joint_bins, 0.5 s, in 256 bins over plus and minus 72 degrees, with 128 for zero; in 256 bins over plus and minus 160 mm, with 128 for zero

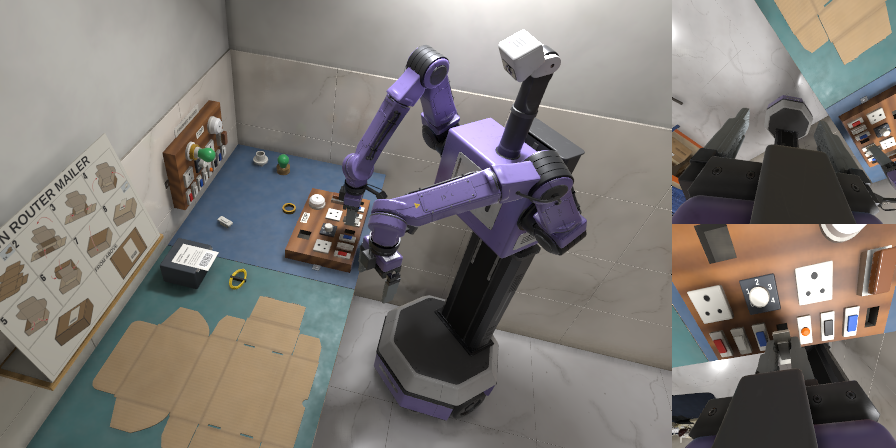R joints 157 -5 2 130 16 -32 48, 388 -226 100, 0 0 -100, -68 -74 0, 21. L joints 148 2 19 80 12 -83 44, 554 141 273, 0 0 -100, 0 -100 0, 94. Torso joints 723. Base. Camera 1050 704 1162, -39 -60 -69, -87 48 7

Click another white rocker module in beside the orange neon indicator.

121 127 128 127 127 135 126 0 128 128 128 128 128 128 128 255 128 128 128 128
